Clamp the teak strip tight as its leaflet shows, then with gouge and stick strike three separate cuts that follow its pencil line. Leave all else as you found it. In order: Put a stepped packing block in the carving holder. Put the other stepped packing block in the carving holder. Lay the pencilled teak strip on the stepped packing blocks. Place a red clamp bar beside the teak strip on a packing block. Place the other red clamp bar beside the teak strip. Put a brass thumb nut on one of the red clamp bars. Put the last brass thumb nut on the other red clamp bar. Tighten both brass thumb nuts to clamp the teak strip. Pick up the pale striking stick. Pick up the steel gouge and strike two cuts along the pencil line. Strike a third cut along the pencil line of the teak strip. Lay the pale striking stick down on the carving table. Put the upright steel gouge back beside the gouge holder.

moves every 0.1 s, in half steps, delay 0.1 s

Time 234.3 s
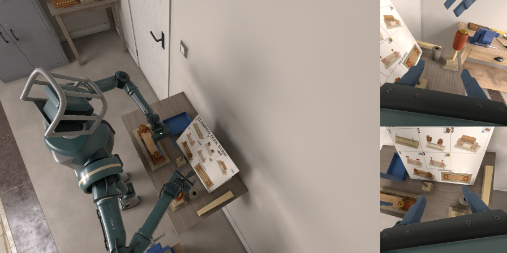C562 R528773320537579549579500439080e467723230 L502791360550534420415500447080e424754456

hold
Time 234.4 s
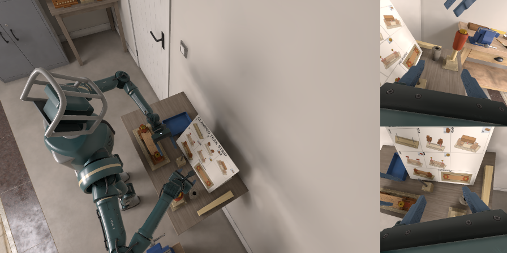C562 R528773320537579549579500439080e467723230 L502791360550534420415500447080e424754456

done
